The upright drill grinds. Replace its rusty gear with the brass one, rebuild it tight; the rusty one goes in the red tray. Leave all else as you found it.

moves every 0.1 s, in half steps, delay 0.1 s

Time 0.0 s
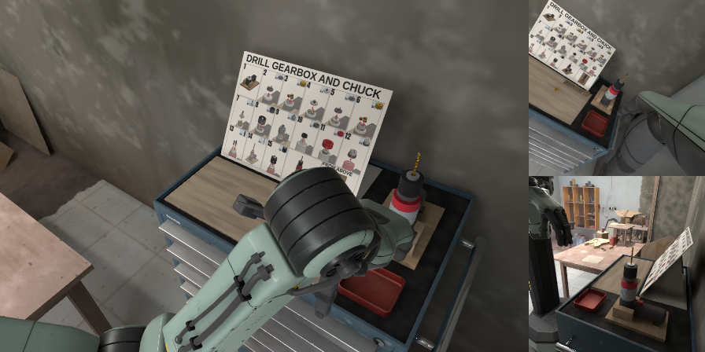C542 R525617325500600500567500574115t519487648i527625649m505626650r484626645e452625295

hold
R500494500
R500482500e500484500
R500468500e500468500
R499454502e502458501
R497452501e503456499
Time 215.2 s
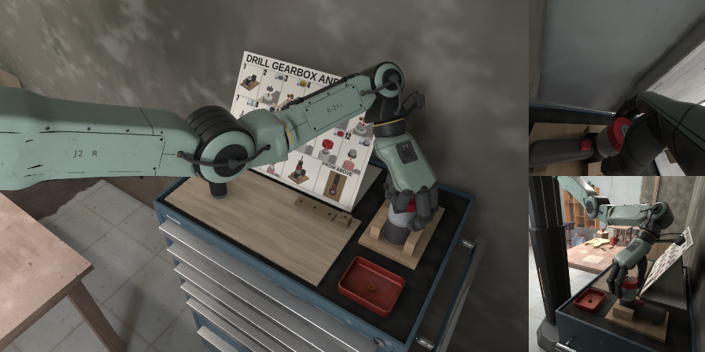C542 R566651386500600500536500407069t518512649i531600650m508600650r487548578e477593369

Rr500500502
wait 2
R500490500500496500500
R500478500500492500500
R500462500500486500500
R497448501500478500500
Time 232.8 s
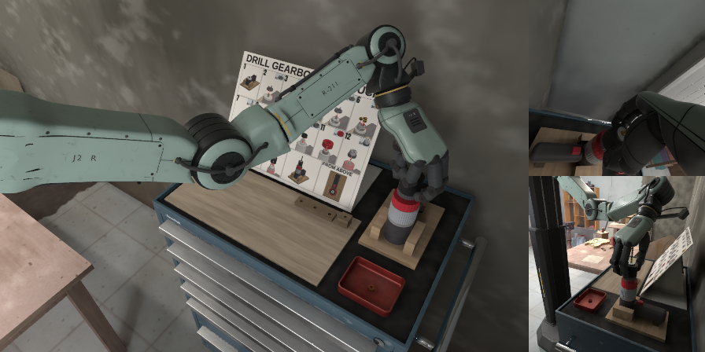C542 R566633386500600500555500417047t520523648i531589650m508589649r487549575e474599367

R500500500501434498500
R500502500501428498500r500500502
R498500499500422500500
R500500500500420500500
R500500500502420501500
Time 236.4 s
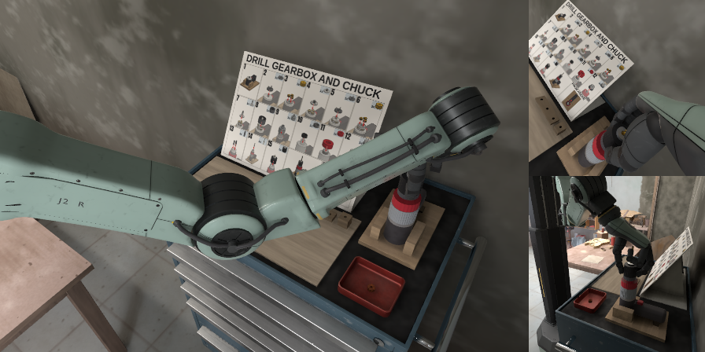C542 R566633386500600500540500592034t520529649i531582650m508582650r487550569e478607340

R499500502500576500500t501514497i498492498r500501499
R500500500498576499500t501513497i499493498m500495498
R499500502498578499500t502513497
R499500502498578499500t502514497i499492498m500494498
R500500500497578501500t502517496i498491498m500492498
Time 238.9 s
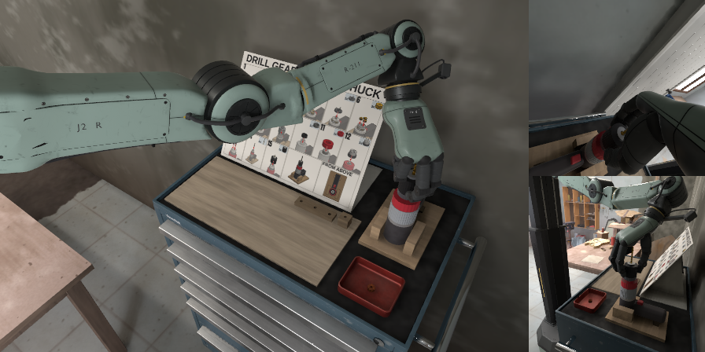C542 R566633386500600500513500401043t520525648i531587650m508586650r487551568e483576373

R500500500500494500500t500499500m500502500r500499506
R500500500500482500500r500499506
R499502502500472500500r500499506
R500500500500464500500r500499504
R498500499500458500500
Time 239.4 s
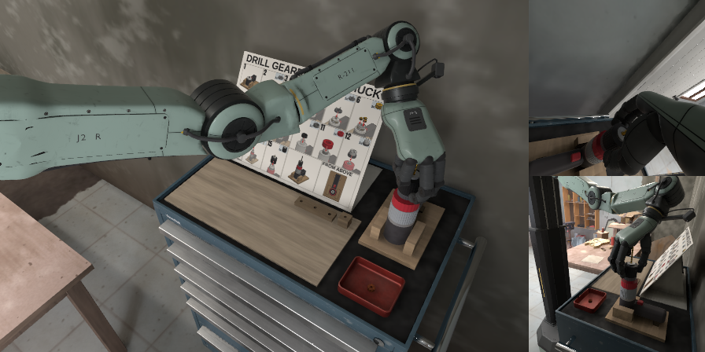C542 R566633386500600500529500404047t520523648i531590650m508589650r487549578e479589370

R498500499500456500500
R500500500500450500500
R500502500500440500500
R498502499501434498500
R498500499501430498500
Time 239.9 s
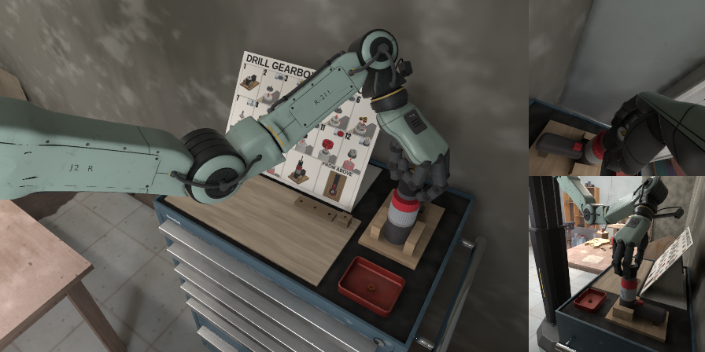C542 R566634386500600500571500430047t520523648i531590650m508589650r487549579e470607363

R500500500500424500500
R501500498500420500500
R500500500502420501500
R500502500502420501500
R501502498502420501500
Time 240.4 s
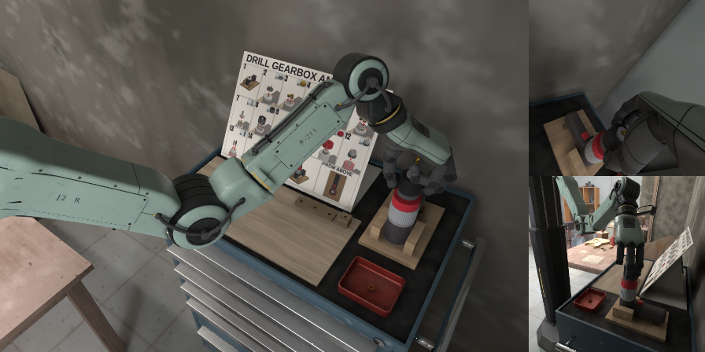C542 R566633386500600499600500497047t520523648i531590650m508589650r487549579e466617351

R501500498503422499500
R500500500502422501500
R500500500503422502500
R502500501503422502500
R503500499502422501500
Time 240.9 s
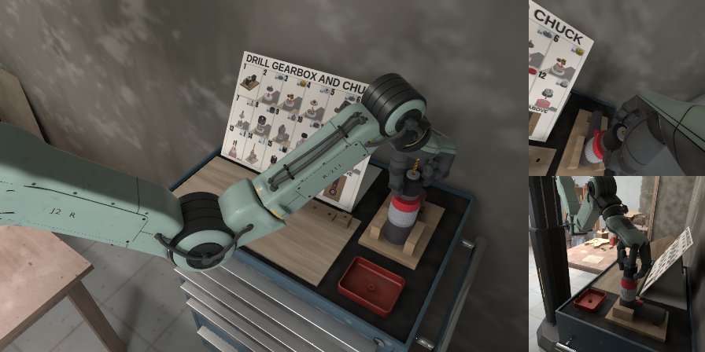C542 R566633386501600499575500567047t520523648i531590650m508589650r487549579e473613342

R501500498501426503500
R500500500502428504500
R500498500503432502500
R499498502502442501500
R498498499499452502500
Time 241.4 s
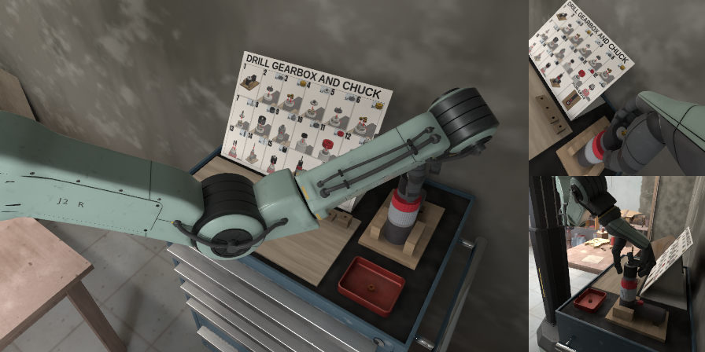C542 R566634386501600500516500599047t520523648i531590650m508589650r487549579e486597340

R498498499499456502500
R500498500502460501500t500503500i500496500m500497500
R500500500500464500500t500504500i500494500m500495500
R500498500500472500500t500504500i500494500
R499498502500486500500t500503500i500494500m501495500
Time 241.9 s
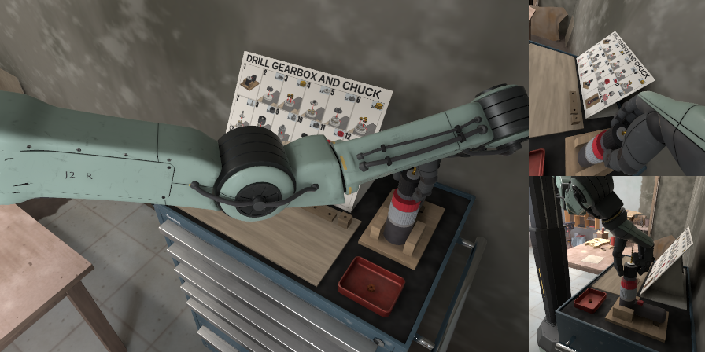C542 R566634386500600500477500597041t520526648i531585650m508586650r487549579e494578341

R500498500500498500500t500503500m501496500
Rt500506499i499496499m500498499
R498500499500504500500t501519496i498491497m499493497r500500497
Rt503531491i498485496m499487495
R500500500500506500500i498485496r500500496
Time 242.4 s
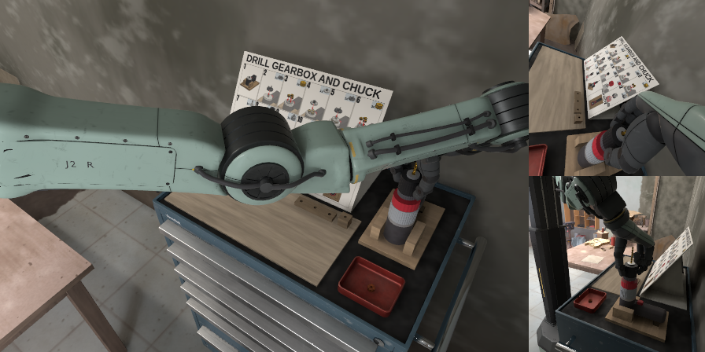C542 R566634386500600500475500597034t519528648i530581650m508582649r487549578e494579341

R502500501500518500500t504530491i498484496m500486496r500500497
R500500500500530500500t503528492r500500497
R499498502500538500500t503526493i498485496m500488496r500500497
R500500500500544500500t503524493i498487496m500489496r500501497
R500500500500548500500t502521495i499489497m500491497r500501497
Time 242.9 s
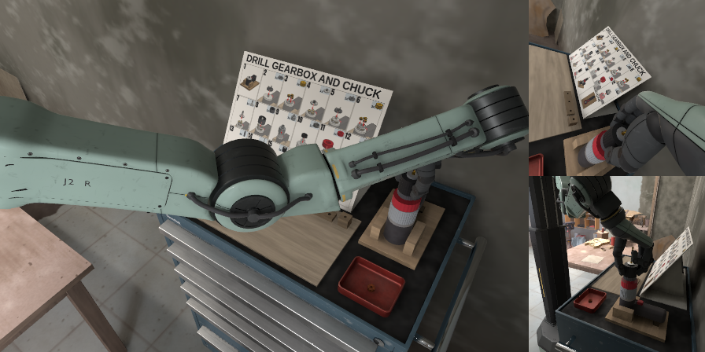C542 R566634386500600500499500600033t519529648i531581650m508581649r487549573e487594340

R500500500500554500500t502517496i499491498m500493498r500501497
R500500500500562500500t502515497r500501497
R500500500500570500500t502514497i498492498m500494498
R499500502500574500500r500501498
R497500501500576500500r500501499
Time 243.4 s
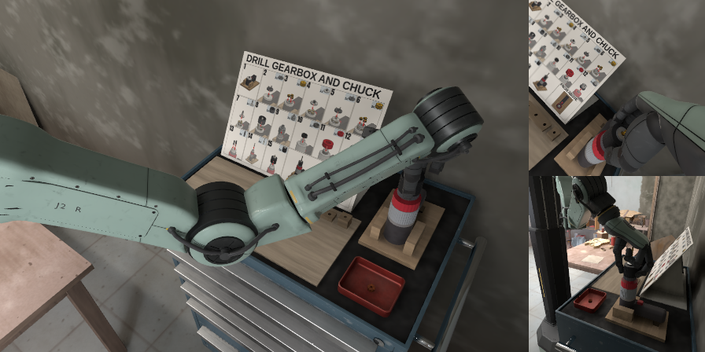C542 R566634386500600500555500583034t520528648i531581650m508582650r487550568e475611341

R500500500498578499500i499492498
R499500502497578501500t502515497i499491498m499493498
R499500502497578501500t502516497
R500500500498578499500
R498500499498576499500
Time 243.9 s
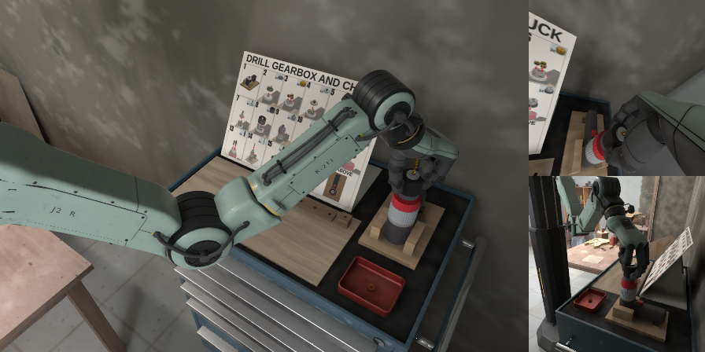C542 R566634386500600501597500523034t520528649i531581650m508582650r487551568e466618349

R499500502497578501500
R499500502499580502500
R499500502499580502500t501514497
R500500500497578501500i499492498m500494498
R500500500497574501500t501513497
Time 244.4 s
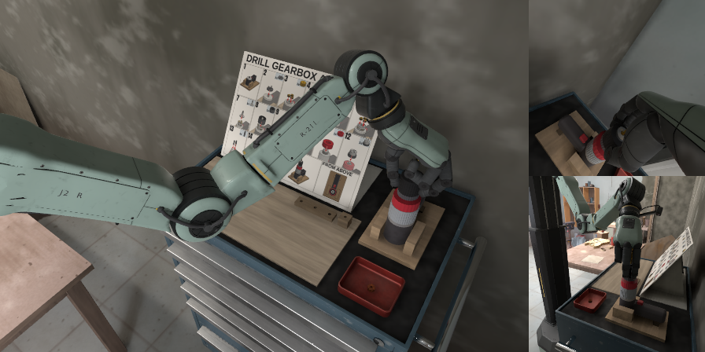C542 R566634386500600501587500450034t520529649i531581650m507582650r487551568e468610361

R499500502497572501500
R500500500499564502500
R500500500499554502500
R499500502499546502500t502515497
R499500502499544502500t502514497
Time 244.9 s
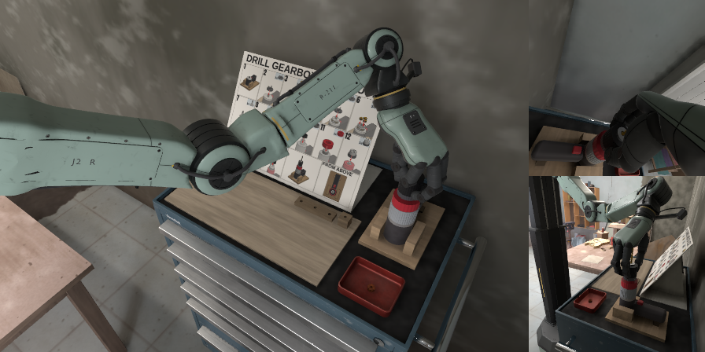C542 R566634386500600500543500410034t519528649i531581650m508582649r487551568e477592369

R500500500500540500500t501506499i499497499m500497499
R500500500500534500500t500499500i500499500m500499500
R497498501500524500500i500501500m500501500
Rt500499500
R500500500502500501500t500499500i500501500m500501500
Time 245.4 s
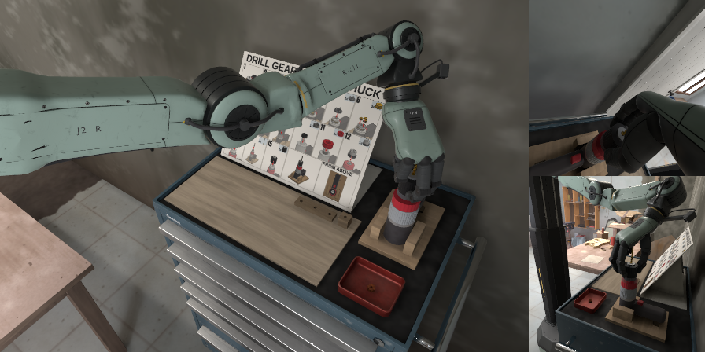C542 R566634386500600500513500401037t519527649i532583650m508583650r487551568e483577372

Rt500498500i500502500m500502500
R500500500500490500500t500494500i500506500m500506500r500499502
R499500502500478500500t500496500i499507500r500498506
R499500502500466500500t500498500i499504500r500499506
R500500500500458500500r500499507
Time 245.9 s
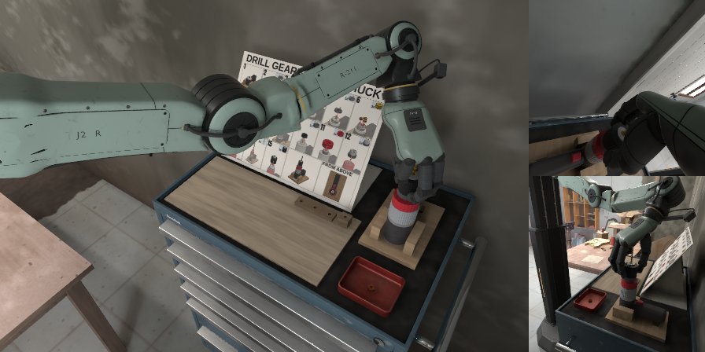C542 R566634386500600501525501403048t519522649i531589650m508589650r487550571e479587371

R498500499500456500500r500499506
R499500497498454499500r500499505
R501500498498446499500
R500502500500436500500
R500502500501430498500r500500501
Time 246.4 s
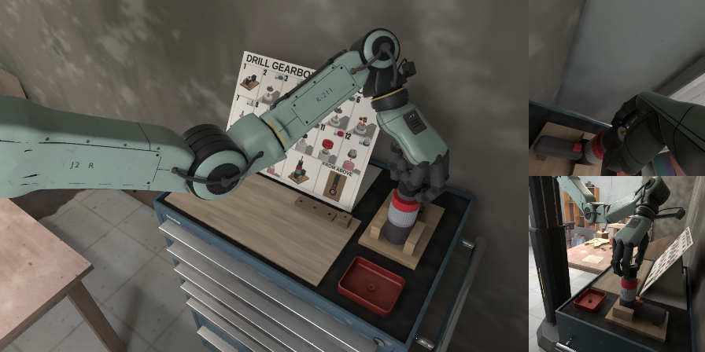C542 R566634386500600500567500426048t519522649i531589650m508589650r487549579e471605364

R498500499501424498500
R498500499502420501500
R500500500502420501500
R501500498502422501500
R500502500502422501500
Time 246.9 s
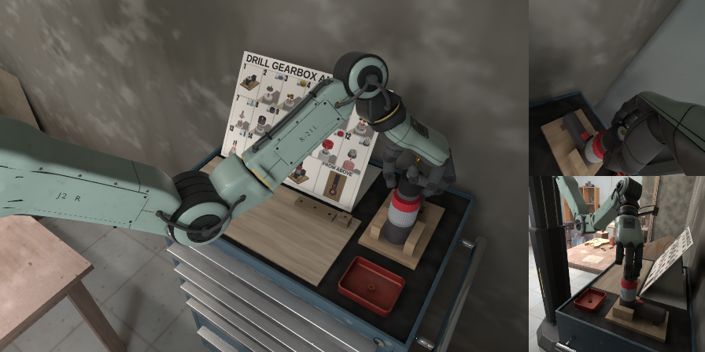C542 R566634386500600499600500491048t519522649i531589650m508589650r487549580e466617352

R502500501503422499500
R500500500503422499500
R500500500502422501500
R500500500502422501500
R502500501503422502500
